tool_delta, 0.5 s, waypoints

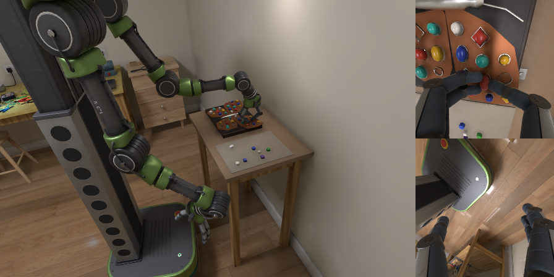R -149 874 607, -30 95 5, 80 28 -53, 126, tips 0 -75 146, 12 74 147, -12 74 147. L 153 692 1101, -14 99 -3, 95 14 26, 9, tips 0 14 129, 12 -12 130, -12 -11 131. Base. Camera 1505, -5 58 81, 100 9 0

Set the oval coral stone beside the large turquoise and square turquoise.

R500500501 L500501504500500500501t500501500i500499500m500499500 B500500500
